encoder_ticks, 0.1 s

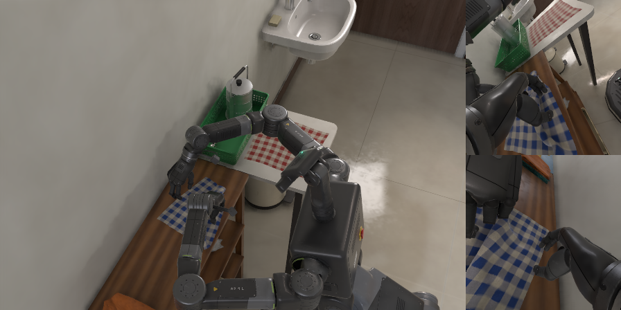R joints 102 40 -82 85 103 -63 -25, 592 -122 48, 0 0 -100, 39 92 0, 42, tips 15 18 125, 24 75 125, 7 75 125, -9 40 66, -21 39 59. L joints 104 24 -86 104 99 -58 -11, 444 -59 47, 0 0 -100, -2 100 0, 42, tips 15 -18 124, 23 -75 125, 6 -76 125, -10 -40 66, -21 -39 59. Torso joints 147. Base. Camera 34 998 1656, 21 -63 -75, -95 -31 -1
3203,2506,1113,3016,3223,1330,1760,42,15,18,125,24,75,125,7,75,125,-9,40,66,-21,39,59,3232,2323,1071,3227,3172,1390,1925,42,15,-18,124,23,-75,125,6,-76,125,-10,-40,66,-21,-39,59,147,0,0,2048

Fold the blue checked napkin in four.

3179,2509,1109,3020,3209,1351,1754,42,15,18,125,24,75,125,7,75,125,-9,40,65,-21,39,59,3210,2324,1058,3230,3147,1406,1924,42,15,-18,124,23,-75,125,6,-75,125,-10,-40,66,-21,-39,59,147,0,0,2048
